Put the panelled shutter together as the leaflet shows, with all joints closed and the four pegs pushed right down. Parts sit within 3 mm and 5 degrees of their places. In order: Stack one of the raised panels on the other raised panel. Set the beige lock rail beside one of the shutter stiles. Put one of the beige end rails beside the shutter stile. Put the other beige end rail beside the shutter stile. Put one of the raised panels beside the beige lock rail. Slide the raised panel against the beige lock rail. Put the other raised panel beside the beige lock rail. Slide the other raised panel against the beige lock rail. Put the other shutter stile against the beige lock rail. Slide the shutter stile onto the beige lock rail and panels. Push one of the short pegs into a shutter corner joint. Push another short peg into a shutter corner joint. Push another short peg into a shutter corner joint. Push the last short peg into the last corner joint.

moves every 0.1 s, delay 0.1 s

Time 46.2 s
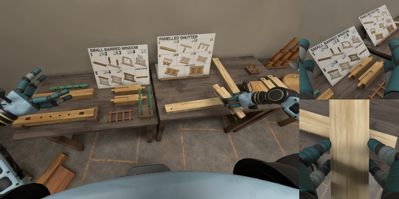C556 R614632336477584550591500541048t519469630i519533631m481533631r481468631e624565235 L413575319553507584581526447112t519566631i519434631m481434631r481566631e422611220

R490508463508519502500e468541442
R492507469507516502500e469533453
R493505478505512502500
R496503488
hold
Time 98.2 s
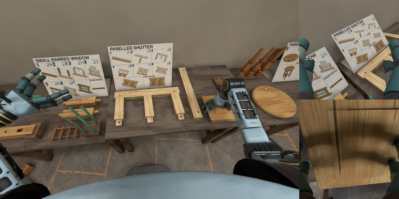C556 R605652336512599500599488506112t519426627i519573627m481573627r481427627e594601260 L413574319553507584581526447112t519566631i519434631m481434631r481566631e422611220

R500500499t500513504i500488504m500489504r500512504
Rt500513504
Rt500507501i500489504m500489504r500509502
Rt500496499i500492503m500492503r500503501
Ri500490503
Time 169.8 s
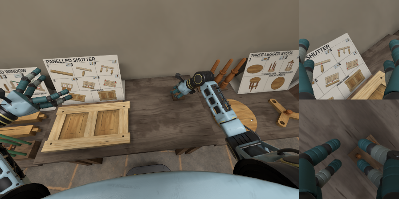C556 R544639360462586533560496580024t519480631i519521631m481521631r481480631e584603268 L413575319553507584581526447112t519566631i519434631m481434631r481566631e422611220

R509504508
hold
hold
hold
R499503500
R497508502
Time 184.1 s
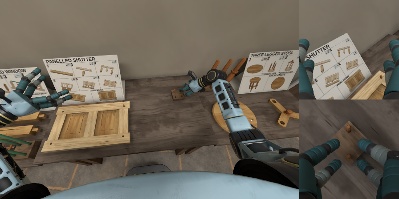C556 R558641365458584534564501577025t519479631i519520631m481521631r481479631e586600270 L413575319553507584581526447112t519566631i519434631m481434631r481566631e422611220

hold
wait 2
R498503500501501500500
R497508501
R495517502
R495522503
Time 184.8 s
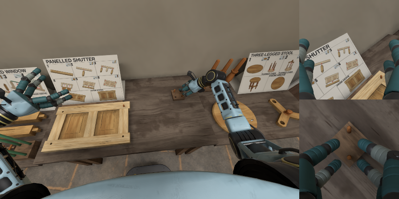C556 R558642365459584534564500577025t519479631i519520631m481521631r481479631e585601270 L413575319553507584581526447112t519566631i519434631m481434631r481566631e422611220

R496523502
R498519500501501499500
R499512499
R500506498
R500502499500500500500
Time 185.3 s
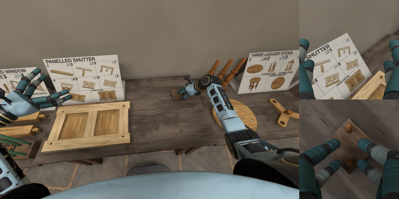C556 R556650366459584535565499576025t519479631i519520631m481521631r481479631e583602270 L413575319553507584581526447112t519566631i519434631m481434631r481566631e422611220

Rt500506500i500495500m500495500r500505500
hold
Rt500506500m500495500
Rt500506500i500495500m500495500r500505500
Rt500506500i500495500m500495500r500505500
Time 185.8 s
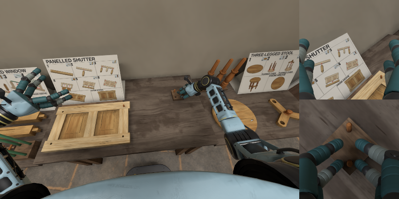C556 R556651366459584535565500576016t519484631i519517631m481517631r481483631e583602271 L413575319553507584581526447112t519566631i519434631m481434631r481566631e422611220

Rt500506500i500495500m500495500r500505500
Rt500506500i500495500m500495500r500505500
Rt500506500i500495500m500495500r500505500
Ri500495500m500500499r500499500
Ri500495500m500500499r500499499
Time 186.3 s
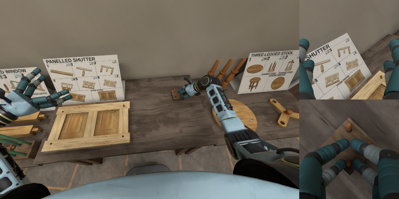C556 R556651366459584535565500576000t519494631i519509631m481511632r481488632e583602271 L413575319553507584581526447112t519566631i519434631m481434631r481566631e422611220

Rt500503499i500497499m500494498r500505498
Rt500504498i500495498m500492498r500508498
Ri500495497m500492498r500508498
Rt500504498
hold
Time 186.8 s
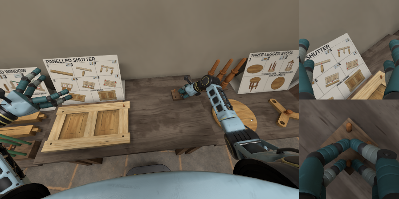C556 R556651366459584535565500576000t519495631i519508631m481511632r481488632e583602271 L413575319553507584581526447112t519566631i519434631m481434631r481566631e422611220

R500497499
R500494499
R500487499t500503498i500496498
R501479499
R499467497
R496456495t500502499
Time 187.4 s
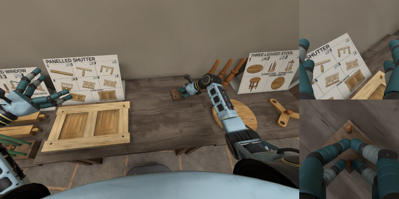C556 R556647366459584535565499576000t519496631i519508631m481511632r481488632e584602270 L413575319553507584581526447112t519566631i519434631m481434631r481566631e422611220

R487457486500499500500
R474470472500497500500i500496498
R462485459500496500500
R455496452500495501500
R452502450499495501500
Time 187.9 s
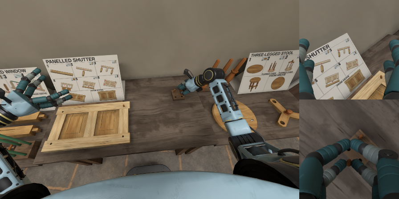C556 R549633359459584535563499577000t519495631i519508631m481511632r481488632e586603266 L413575319553507584581526447112t519566631i519434631m481434631r481566631e422611220

R452504449499495501500
R452505450499495501500i500497499
R452505449500494501500
R452505449500494500500
R451504449499495500500t500502499
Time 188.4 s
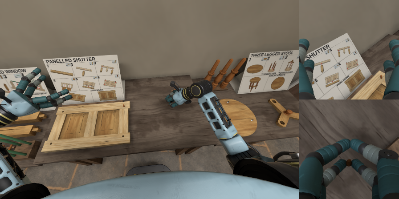C556 R529634339457584532558499582000t519496631i519508631m481510632r481488632e583608254 L413575319553507584581526447112t519566631i519434631m481434631r481566631e422611220

R452504450499495501500
R452504450499495501500
R453504450500495501500
R453504450500495500500
R453504450500495500500
